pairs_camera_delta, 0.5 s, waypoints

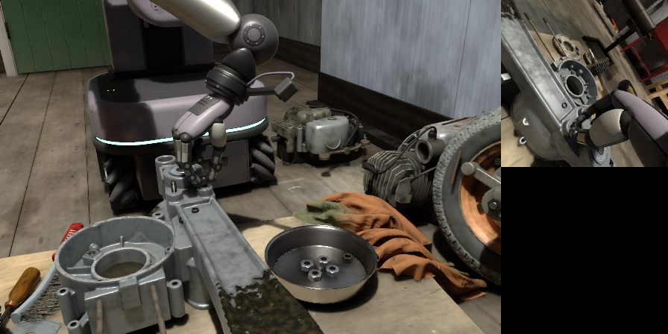R -66 13 623, 4 92 39, -86 23 -46, 3, tips 13 28 105, 13 51 105, 5 37 61, -8 34 54. Camera 465, -4 -92 -39

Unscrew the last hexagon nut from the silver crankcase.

position x=-2 y=+0 z=-1 rotation rx=-2.5 ry=-65.0 rz=-27.7 grip=-3 thumb thumb_x=+0 thumb_y=+8 thumb_z=-3 index index_x=+1 index_y=-6 index_z=-2 middle middle_x=+0 middle_y=+0 middle_z=-6 ring ring_x=+0 ring_y=+0 ring_z=-3
